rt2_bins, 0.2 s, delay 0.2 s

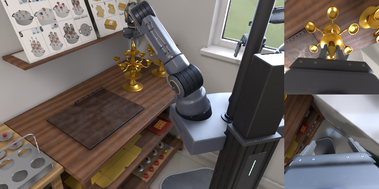R 307 -272 304, 26 -5 -97, -17 -99 0, 110. L 590 308 278, 0 0 -100, 11 -99 0, 28. Base. Camera -704 604 799, 81 -23 -54, -25 -97 3

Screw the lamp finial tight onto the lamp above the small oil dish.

0 128 128 128 128 128 128 0 128 128 128 128 128 129 162 128 128 128
